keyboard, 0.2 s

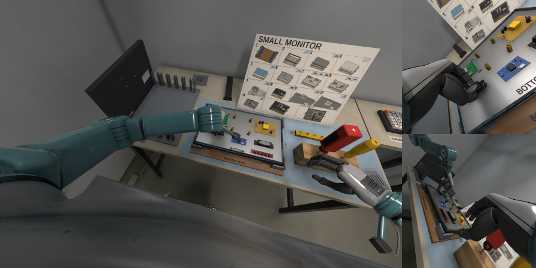R 361 439 137, -28 82 50, -40 -57 71, 34, tips 15 23 125, 21 72 125, 4 71 125. L 67 503 335, 0 100 0, -27 0 -96, 17, tips 15 -30 124, 22 -61 125, 4 -62 125. Base. Head 16 58. Camera 563, 0 85 53, 100 0 0

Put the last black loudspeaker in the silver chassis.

L> d2 f5 q2 x15
